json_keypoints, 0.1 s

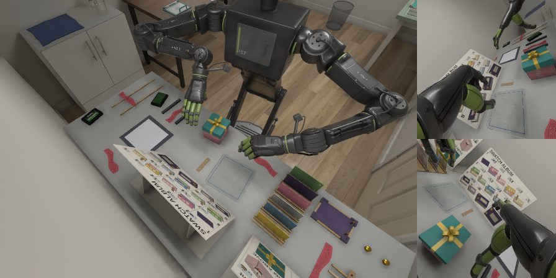R 398 -73 166, 14 7 -99, 94 31 15, 96, tips 15 -36 106, 21 130 107, 4 131 108, -12 131 104, -31 125 83. L 464 182 170, 20 -38 -90, -38 82 -43, 26, tips 15 -18 124, 15 -75 126, 6 -44 74, -10 -40 66, -21 -39 59. Base. Camera 848 280 838, -45 -31 -84, -54 84 -3
{"right": {"points": [381.0, -81.2, 284.5, 343.1, -91.0, 157.1, 452.1, -55.4, 174.7], "thumb": [15.0, -36.4, 106.4], "index": [20.9, 129.9, 106.6], "middle": [4.1, 130.5, 108.2], "ring": [-12.4, 130.7, 104.3], "little": [-30.7, 124.9, 83.2]}, "left": {"points": [440.7, 228.3, 278.2, 455.5, 201.1, 160.0, 473.2, 163.5, 179.8], "thumb": [15.0, -18.3, 124.4], "index": [15.5, -75.1, 125.7], "middle": [6.4, -43.7, 74.2], "ring": [-9.8, -40.0, 66.2], "little": [-21.3, -39.0, 59.5]}, "base": [0.0, 0.0, 0.000]}

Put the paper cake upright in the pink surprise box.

{"right": {"points": [393.1, -116.8, 291.3, 364.6, -127.4, 161.5, 466.3, -77.8, 187.0], "thumb": [15.4, -36.0, 106.6], "middle": [4.2, 130.1, 108.6], "ring": [-12.4, 130.7, 104.2], "little": [-30.5, 124.8, 83.9]}, "left": {"points": [440.8, 229.0, 277.9, 455.5, 201.8, 159.7, 473.3, 164.3, 179.6], "thumb": [15.2, -18.4, 124.4], "index": [15.5, -74.9, 125.7], "middle": [5.7, -43.7, 73.8], "ring": [-9.8, -40.2, 65.5], "little": [-21.1, -38.9, 59.5]}, "base": [0.1, 0.0, 0.000]}
